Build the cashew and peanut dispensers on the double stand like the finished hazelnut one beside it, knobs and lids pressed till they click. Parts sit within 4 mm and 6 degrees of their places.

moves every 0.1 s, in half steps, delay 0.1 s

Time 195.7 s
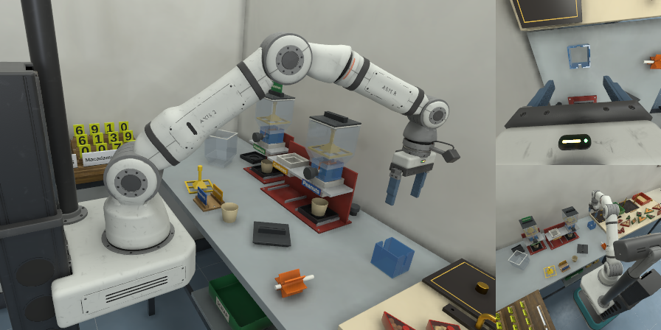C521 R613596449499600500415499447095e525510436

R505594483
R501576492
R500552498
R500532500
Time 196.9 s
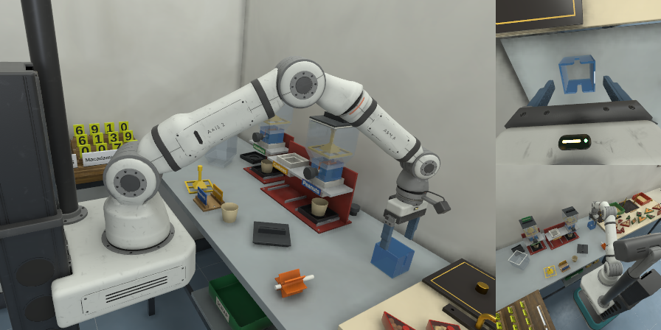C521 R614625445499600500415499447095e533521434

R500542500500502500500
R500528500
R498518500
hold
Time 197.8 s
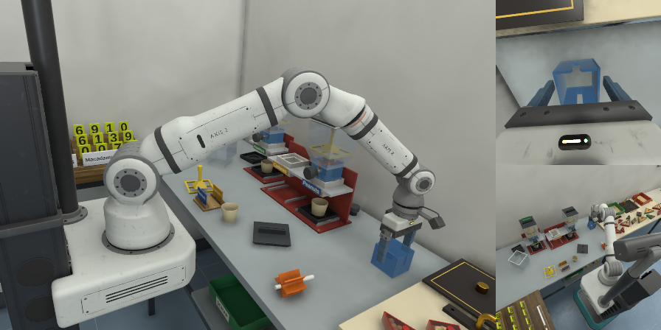C521 R614634445499600500415499448095e536526435

R500500500500500500460
R500500500500500500460
R500500500500500500460
R500500500500500500490
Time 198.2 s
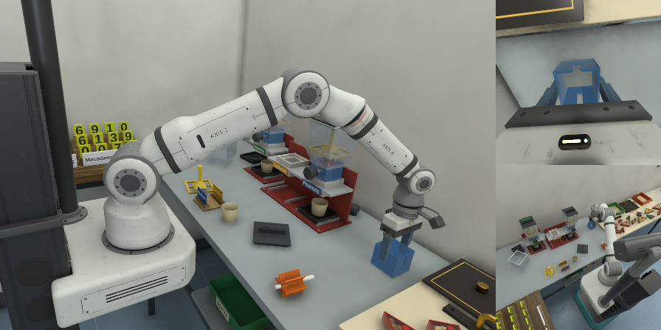C521 R614634445499600500415499448072e536526435

R500500500500500500490
R500500500500500500490
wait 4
R498480498
R498456498
R494426499
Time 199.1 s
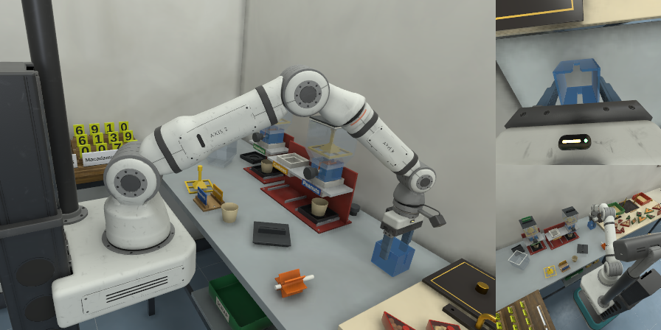C521 R614631445499600500415499448071e536525435

R488408500
R478390502
R470382503
R461380507
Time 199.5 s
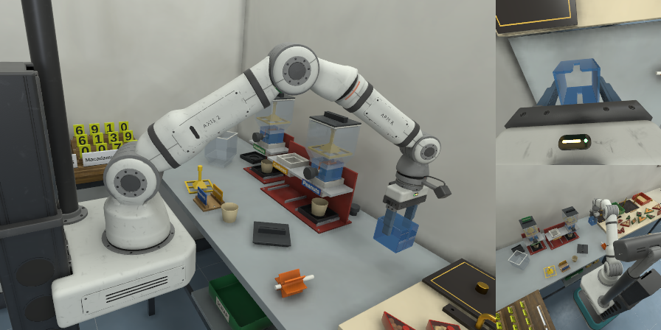C521 R610610445499600500415499448071e529514434

R453384508
R445386513500496500500
R440390518500490500500
R437394525500476502500
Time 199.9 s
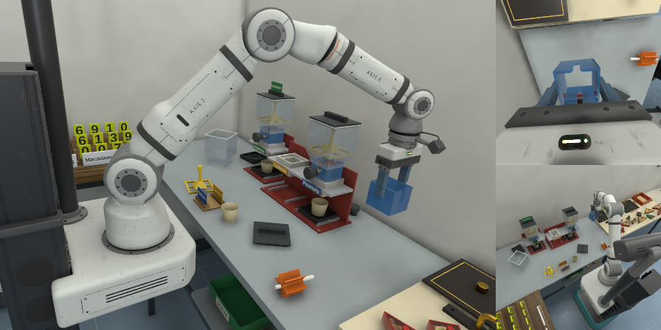C521 R600585447500600500416500446071e515499434

R434398531500462502500
R434402540500448502500
R433404548500440500500
R434408556500438500500
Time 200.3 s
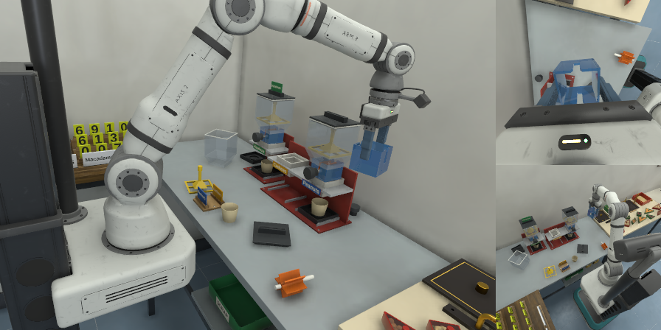C521 R585563455499600500437500422071e499488434

R436414566500438502500
R442420577500438502500
R449424584500440500500
R453430593500440500500
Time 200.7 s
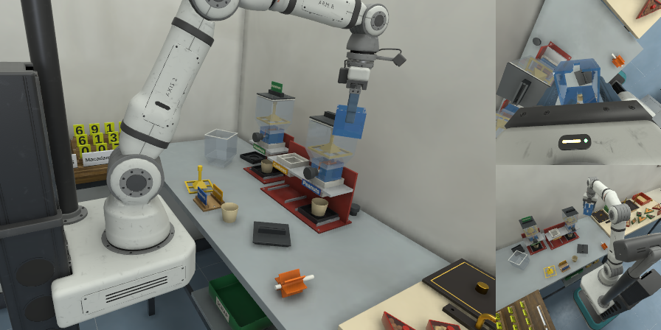C521 R572545470499600500479500402071e487482437

R456438599500438500500
R461448606500438502500
R464458612500440502500
R467472617500446500500
